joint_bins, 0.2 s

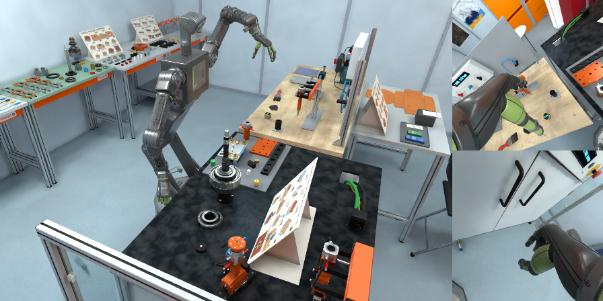R joints 8 49 -108 78 161 66 -7, 90 -405 543, 0 0 -100, 56 -83 -1, 19, tips 15 23 124, 15 70 125, 6 44 75, -10 40 66, -21 39 60. L joints -9 136 41 115 114 -66 52, 408 214 1282, 0 0 -100, -100 0 0, 96, tips 15 12 123, 21 -106 124, 4 -106 125, -13 -107 122, -28 -104 102. Torso joints 468. Base. Camera 938 -1598 1834, -32 78 -54, 92 40 3

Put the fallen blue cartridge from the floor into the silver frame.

126 126 132 125 130 127 126 51 128 128 128 128 128 128 128 128 128 128 128 128 128 128 128 128 128 128 128 128 128 128 255 128 128 128 128 128 128 128 128 128 128 128 128 128 128 128 128 128 128 128
